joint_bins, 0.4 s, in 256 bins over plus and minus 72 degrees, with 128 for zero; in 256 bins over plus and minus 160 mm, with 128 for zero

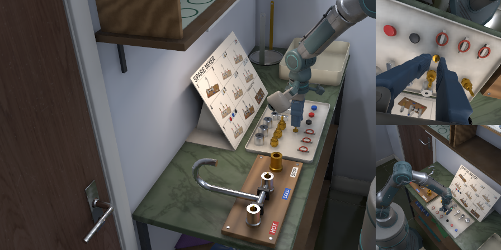R joints 1 27 114 0 39 -31, 519 -8 46, 0 0 -100, -50 86 0, 17. Torso joints 142. Base. Camera -363 1015 924, 70 -45 -55, -58 -81 -8

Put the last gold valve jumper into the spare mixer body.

128 132 129 128 123 128 48 128 128 128 128
